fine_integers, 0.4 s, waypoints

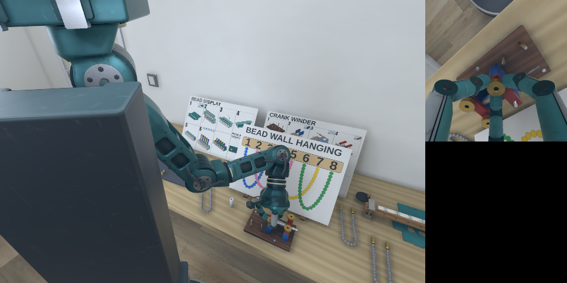R 117 -394 81, -1 0 -100, 98 -22 -1, 20, tips 0 -18 152, 16 9 152, -16 9 152. Base. Camera -343 -175 738, 83 -4 -56, -7 -100 -3
11714,-39368,8123,-24452,-19624,179,2010,0,-1829,15200,1571,907,15208,-1613,931,15235,0,0,0

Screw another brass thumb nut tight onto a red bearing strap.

11713,-39429,8127,-21553,-22881,85,2252,0,-1938,15203,1718,1034,15222,-1717,1033,15239,21,1,0
